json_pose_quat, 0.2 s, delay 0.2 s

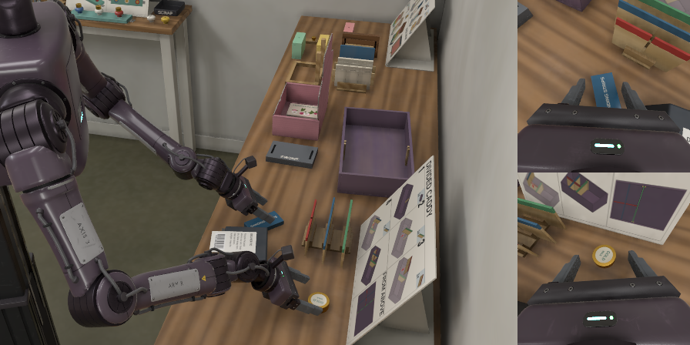R 588 -181 904, 79 2 -62, 2 -100 0, 90. L 551 135 908, 70 3 -72, 4 -100 0, 68. Base. Camera 271 -1106 1984, 16 78 -60, 98 -20 0
{"right": {"position": [0.588, -0.181, 0.904], "rotation": [0.006, -0.899, -0.010, -0.438], "gripper": 0.090}, "left": {"position": [0.551, 0.135, 0.908], "rotation": [0.008, -0.927, -0.021, -0.376], "gripper": 0.068}, "base": [0.000, 0.000, 0.000]}

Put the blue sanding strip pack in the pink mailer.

{"right": {"position": [0.610, -0.180, 0.878]}, "left": {"position": [0.570, 0.136, 0.878], "rotation": [0.007, -0.927, -0.021, -0.375]}}
